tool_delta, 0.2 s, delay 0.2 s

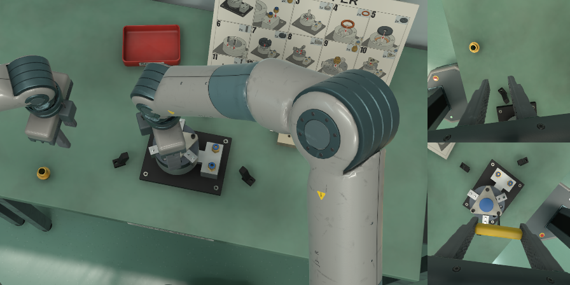R -79 1110 371, 0 100 0, 28 0 -96, 79. L -294 1169 415, 0 100 0, 20 0 98, 36. Base. Camera 1328, 1 95 32, 100 -1 0

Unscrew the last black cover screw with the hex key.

R501500508500500534490 L500500500 B500500500
